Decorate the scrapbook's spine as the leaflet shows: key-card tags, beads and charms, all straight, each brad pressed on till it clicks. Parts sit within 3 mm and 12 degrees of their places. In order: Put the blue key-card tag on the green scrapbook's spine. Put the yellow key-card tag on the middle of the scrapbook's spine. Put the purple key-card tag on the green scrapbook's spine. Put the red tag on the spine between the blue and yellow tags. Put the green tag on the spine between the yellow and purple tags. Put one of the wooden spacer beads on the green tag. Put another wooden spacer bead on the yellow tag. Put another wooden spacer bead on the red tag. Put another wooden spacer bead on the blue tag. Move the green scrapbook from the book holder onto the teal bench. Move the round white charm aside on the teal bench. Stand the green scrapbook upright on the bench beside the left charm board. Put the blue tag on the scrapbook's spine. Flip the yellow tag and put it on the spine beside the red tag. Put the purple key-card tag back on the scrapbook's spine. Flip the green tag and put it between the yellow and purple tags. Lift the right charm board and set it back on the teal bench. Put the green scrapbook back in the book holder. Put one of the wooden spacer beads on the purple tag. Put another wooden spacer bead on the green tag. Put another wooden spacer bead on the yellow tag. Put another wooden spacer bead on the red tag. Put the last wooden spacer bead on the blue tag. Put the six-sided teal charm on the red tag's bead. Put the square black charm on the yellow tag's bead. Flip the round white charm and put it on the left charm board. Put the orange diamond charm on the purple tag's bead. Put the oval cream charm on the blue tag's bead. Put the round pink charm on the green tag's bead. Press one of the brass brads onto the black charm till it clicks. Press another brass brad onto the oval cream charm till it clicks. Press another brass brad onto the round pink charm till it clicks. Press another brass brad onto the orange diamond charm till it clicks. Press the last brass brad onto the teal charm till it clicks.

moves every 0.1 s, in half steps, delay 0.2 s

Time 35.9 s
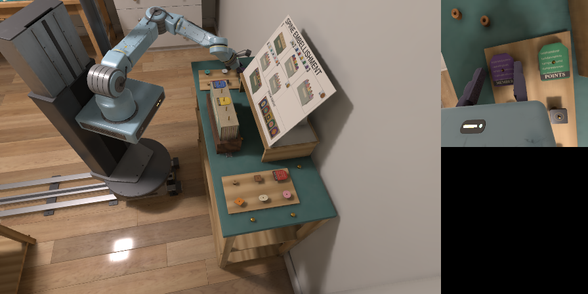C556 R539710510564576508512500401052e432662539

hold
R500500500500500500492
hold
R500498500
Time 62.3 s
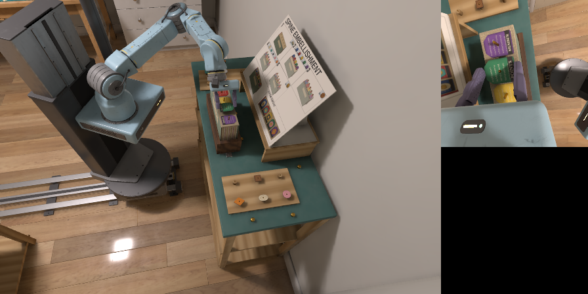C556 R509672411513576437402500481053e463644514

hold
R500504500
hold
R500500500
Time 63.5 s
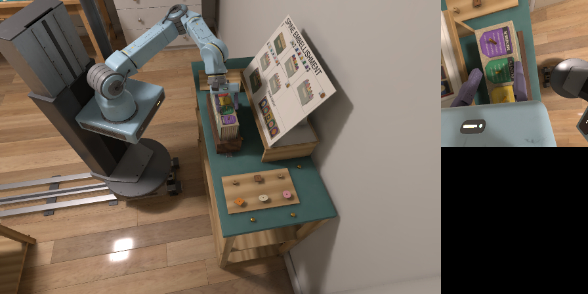C556 R509674410512576437402500481060e464646514

R489464563500478500500
R488468581500472500500e429480551
R490476585500466500466e424484550
R493482585500464500500
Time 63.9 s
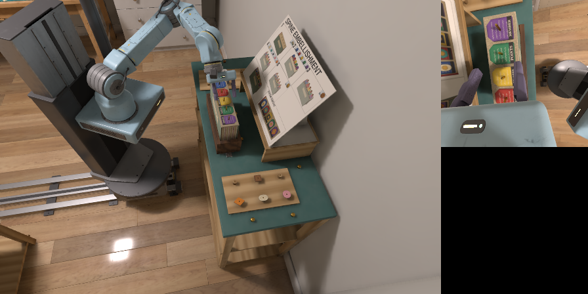C556 R507666420520576439405500470060e456641519

R495484579500464500500
R501486576501464501500
R503488571500464500500
R510492569500464500500
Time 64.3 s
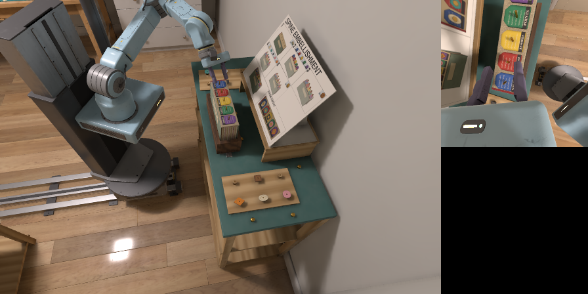C556 R505662438536576446417500445031e439637529

R516498569500464500500e454486512
R518514560500466500500e466492507
R519532553500464500500e476496505
R519548542500464500500
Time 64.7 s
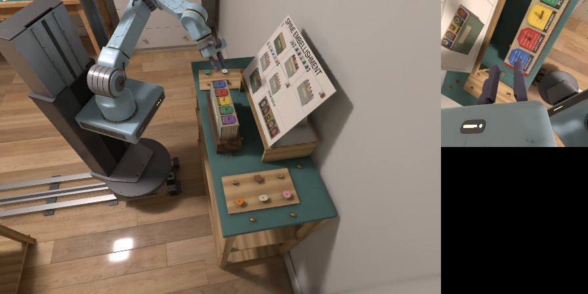C556 R508661453549576458435500424026e427632533

R514558535500464500500
R511564526501464501500
R509568522503464500500e511500497
R508574521501464499500e521512498
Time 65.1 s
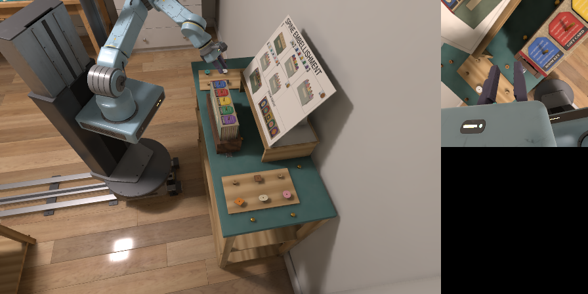C556 R511672462558576472457499410026e423631534

R507580520500462500500e530522500
R505582518500464500500e535528500
R507586520500466500500e540540501
R505576518500472500500e536542503
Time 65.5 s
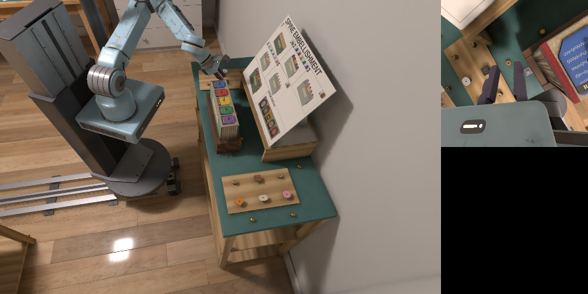C556 R513689467563577490484500401026e427634533

R505564513500482500500
R502546507500490500500
R500530506
R500514503
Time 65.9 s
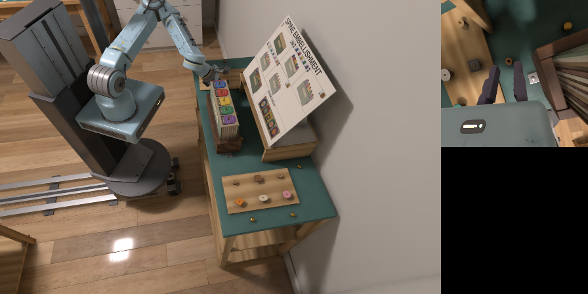C556 R514705470564577500501500400026e435643534

hold
hold
R511514502
R520526502
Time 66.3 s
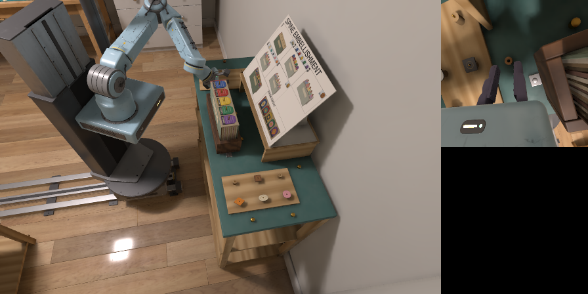C556 R514707471564577501502500400026e436645534

R520530502
R510526504
R506518505
R502508507
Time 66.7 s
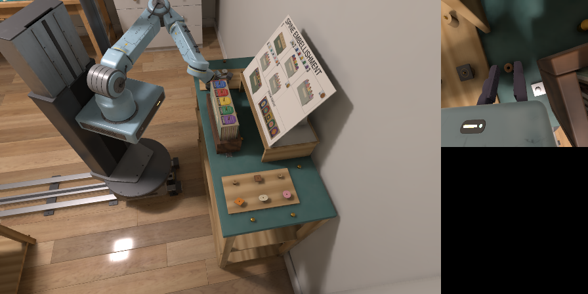C556 R518713471564577501502500400026e439649534

hold
hold
R500500500500500500486
hold
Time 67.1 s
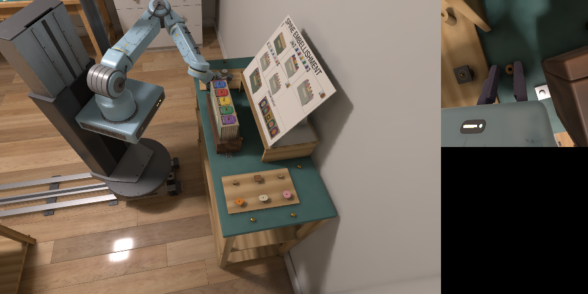C556 R518714472564577501502500400026e439650534

hold
R500500500500500500494
hold
hold
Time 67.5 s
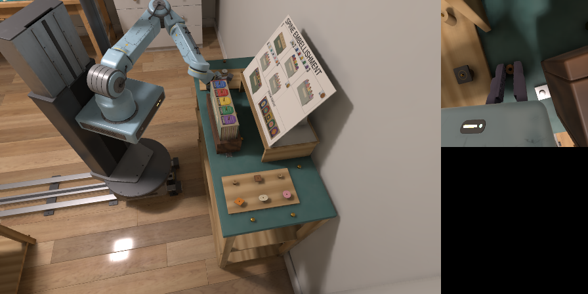C556 R518714472564577501502500400015e438651534

R500496500
R500482500e496490499
R500464500e491478498
R500442500e487458494
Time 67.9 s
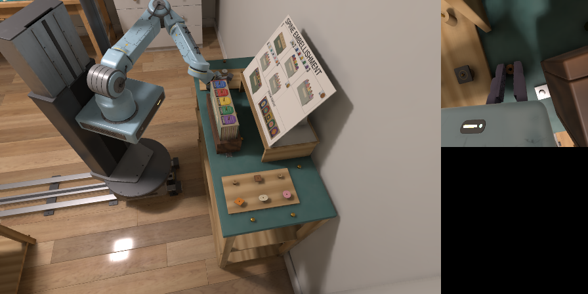C556 R518714472564577501502500400015e438650534

R500422500e480440490
R500406500e474432487
R500402500e472432483
R500396494e472432480
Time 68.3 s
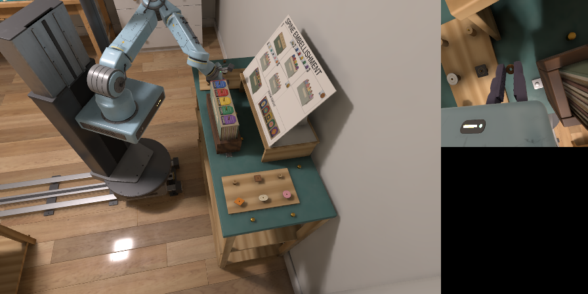C556 R518699472564577501502500400015e435641533

R499398483e481438477
R498410463e496444469
R496422442e511446461
R494440421e528450452
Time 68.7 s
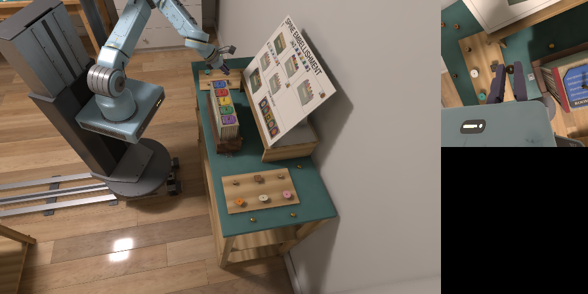C556 R518677470564577501502500400015e430627529

R492460408e541456446
R491478400e551462441
R490488399e555468437
R490496396e558472431
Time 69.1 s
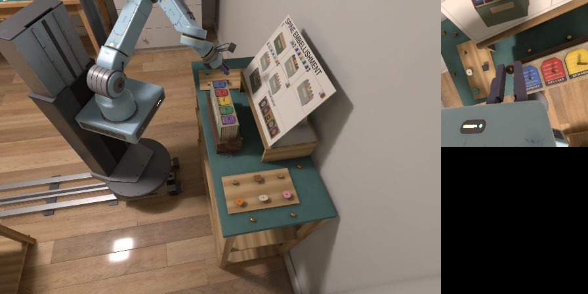C556 R516665452564577501502500400015e435616519

R490500396e559476427
R491502400e556480424
R491502403e553482421
R491502418e542488433
